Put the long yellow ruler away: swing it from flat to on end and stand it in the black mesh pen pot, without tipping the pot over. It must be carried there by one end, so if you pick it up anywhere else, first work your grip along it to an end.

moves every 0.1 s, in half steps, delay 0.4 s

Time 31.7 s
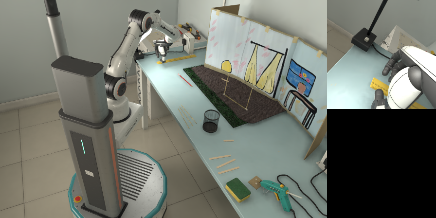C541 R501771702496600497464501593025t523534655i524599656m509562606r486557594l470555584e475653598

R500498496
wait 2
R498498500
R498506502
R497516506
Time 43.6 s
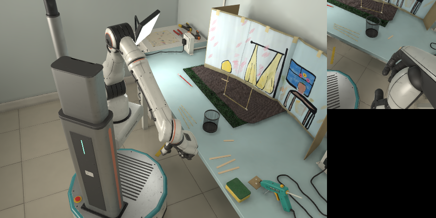C541 R515752463469594514586522545025t523534654i523600656m509562606r486557593l470556585e461632509

hold
hold
hold
R508492521500504498500
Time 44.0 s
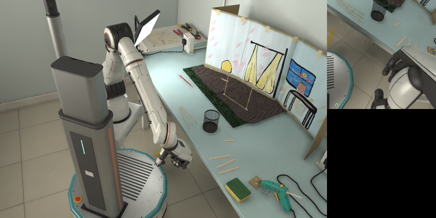C541 R511758457469595501584527547025t523534654i523600656m509562606r486557593l470556585e460631510

R520484540500508498500
R532478561498510498500
R539472576498512496500
R544468589501514494500
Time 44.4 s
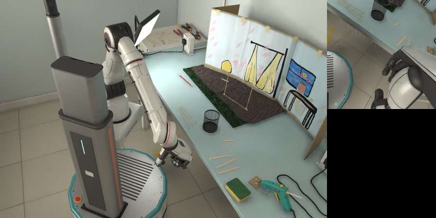C541 R511758457469595501584527547025t523534654i523600656m509562606r486557593l470556585e460631510

R545466595501516494500
R545468599501516494500
R541470598501514494500
R541470600501512494500
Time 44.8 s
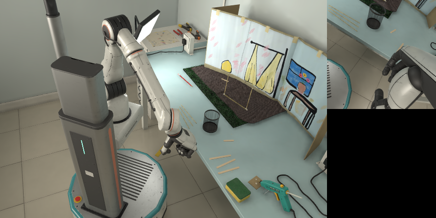C541 R520752474472596503589525538025t523534654i523600656m509562606r486557593l470556585e456627523

R538468602501512494500
R536470602501512494500
R535472600501510494500
R534472604503510494500
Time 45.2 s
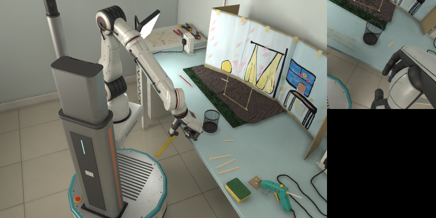C541 R530745495475597505593523528025t523534654i523600656m509562606r486557593l470556585e448624535

R530472605503510494500
R526472605501508492500
R522472605501506492500
R520472604501506494500
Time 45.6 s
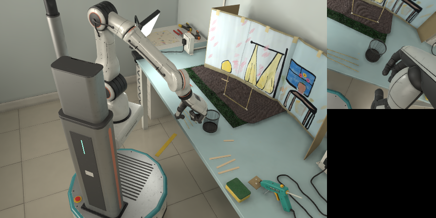C541 R538739518478597506596520520025t523534654i523600656m509562606r486557593l470556585e438623543

R518474604501506494500
R516474606501506494500
R510476605503504494500
R506474605503502494500
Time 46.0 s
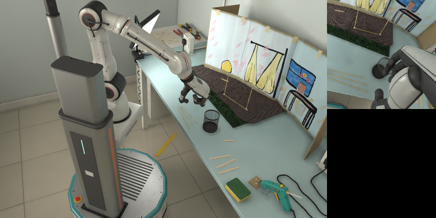C541 R543733540483598506598516515025t523534654i523600656m509562606r486557593l470556585e429624543

R502474605501502494500
R496472606500502496500
R488472607500502496500
R482470607501502494500
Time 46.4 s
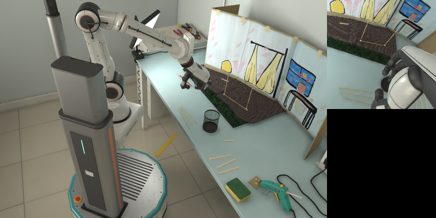C541 R546728563487599506599513512025t523534654i523600656m509562606r486557593l470556585e426625539

R472470602
R461466597502502496500
R449462588500504496500
R434456576500506496500
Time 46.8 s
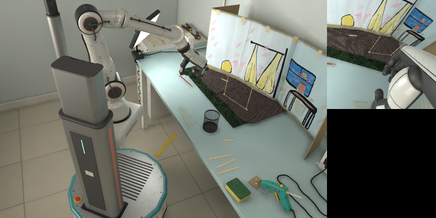C541 R544722587491600504599509509025t523534654i523600656m509562606r486557593l470556585e427625535

R422454561500508498500
R411456544502510498500
R403460531502512498500
R396466516500512500500
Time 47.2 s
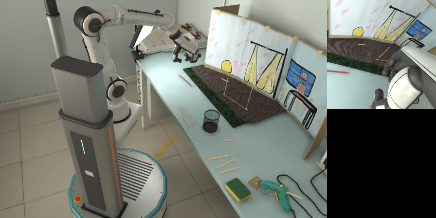C541 R535715605495600504600505507025t523534654i523600656m509562606r486557593l470556585e428625531

R393474508498512502500
R391486502498512504500
R392496500498510504500
R390510497498510504500
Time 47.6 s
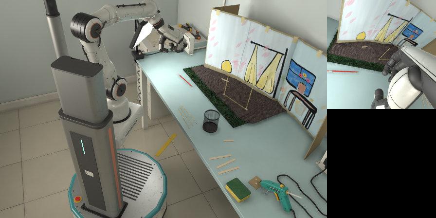C541 R512704614500600505600500497025t523534654i523600656m509562606r486557593l470556585e428628517

R394526498497508506500
R395542502497506506500
R401552507497504506500
R407566511
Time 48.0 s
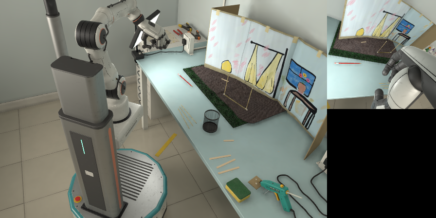C541 R492702614503600505599498489025t523534654i523600656m509562606r486557593l470556585e433629510

R416572516
R430576519
R442574521497498506500
R456562516
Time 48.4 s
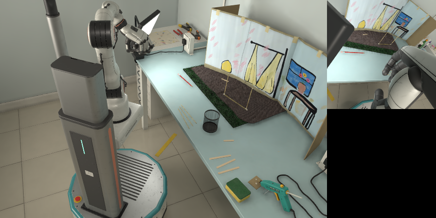C541 R467713616503600504599498484025t523534654i523600656m509562606r486557593l470556585e446628513

R473542509500498504500
R487522505
hold
R502500498
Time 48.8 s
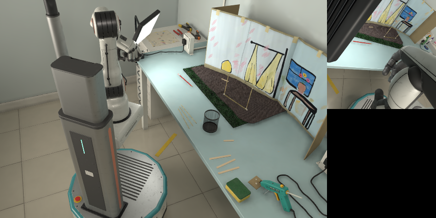C541 R453728621503600503599498485025t523534654i523600656m509562606r486557593l470556585e446625527

hold
R500500498
hold
R500500498
